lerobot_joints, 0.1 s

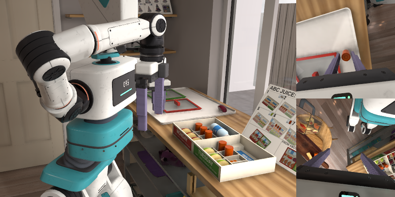R joints 146 48 -108 116 -46 98 -115, 316 -197 1098, 0 0 -100, 0 100 0, 128. L joints 87 141 -94 113 -90 83 -82, 76 612 839, 0 0 -100, -81 -59 0, 46. Torso joints 299. Base. Camera 578 -937 1394, -33 90 -29, 94 34 0
{"right_j1.pos": 146.2, "right_j2.pos": 48.1, "right_j3.pos": -107.7, "right_j4.pos": 116.1, "right_j5.pos": -46.4, "right_j6.pos": 97.6, "right_j7.pos": -114.9, "right_grip.pos": 100, "left_j1.pos": 87.0, "left_j2.pos": 140.8, "left_j3.pos": -94.4, "left_j4.pos": 112.7, "left_j5.pos": -90.5, "left_j6.pos": 83.2, "left_j7.pos": -81.8, "left_grip.pos": 36, "t1.pos": 298.6, "forward.pos": 0.0, "left.pos": 0.0, "turn_left.pos": 0.0}

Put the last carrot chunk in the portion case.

{"right_j1.pos": 146.2, "right_j2.pos": 48.1, "right_j3.pos": -107.7, "right_j4.pos": 116.1, "right_j5.pos": -46.4, "right_j6.pos": 97.6, "right_j7.pos": -114.9, "right_grip.pos": 100, "left_j1.pos": 87.0, "left_j2.pos": 140.9, "left_j3.pos": -94.5, "left_j4.pos": 112.7, "left_j5.pos": -90.4, "left_j6.pos": 83.2, "left_j7.pos": -81.9, "left_grip.pos": 24, "t1.pos": 298.6, "forward.pos": 0.0, "left.pos": 0.0, "turn_left.pos": 0.0}
